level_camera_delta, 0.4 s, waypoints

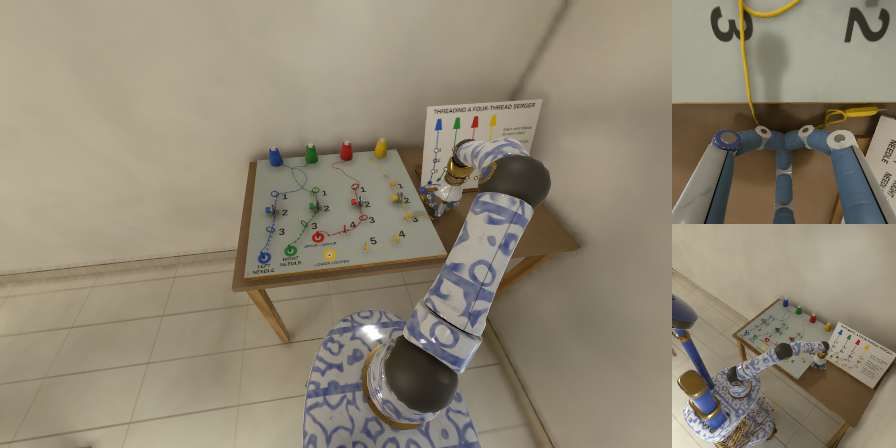R 369 659 585, 0 100 1, 38 -1 92, 0, tips 0 -5 134, 6 4 135, -7 4 133. Base. Head -6 51. Camera 1427, 0 78 62, 100 0 0

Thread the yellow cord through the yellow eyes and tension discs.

R502498499500500500501t500505497i492495494m505497496 B500500499 E501500
